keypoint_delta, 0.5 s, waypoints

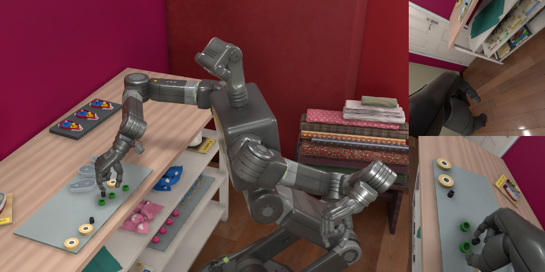R -332 1068 1484, 0 100 0, -89 0 -45, 18, tips 15 24 124, 15 70 126, 6 44 74, -10 40 66, -21 39 59. L 343 1020 1139, -4 91 -41, 100 0 -10, 12, tips 15 -27 124, 16 -65 126, 7 -44 74, -10 -40 66, -21 -39 59. Base. Camera 1941, -1 51 86, 100 1 0

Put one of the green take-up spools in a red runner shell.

R500530500t500500500i500500500m500500500r500500500l500500500 L500500500t500500500i500500500m500500499r500500500l501500499 B500500500
